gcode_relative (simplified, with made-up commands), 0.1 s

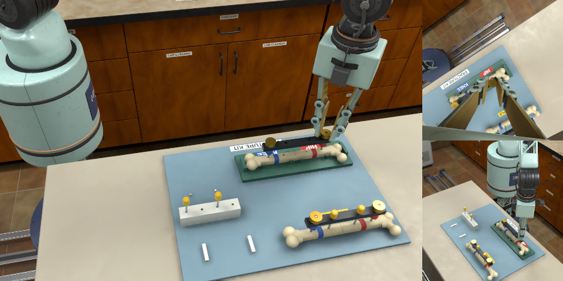R 736 -434 115, 0 0 -100, 78 -63 0, 24. Base. Camera 330 -1070 775, 13 69 -71, 98 -18 1

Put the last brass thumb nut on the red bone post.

G91 G1 X0.0 Y0.0 Z0.0 A0.0 B0.0 C-8.7 S15.8
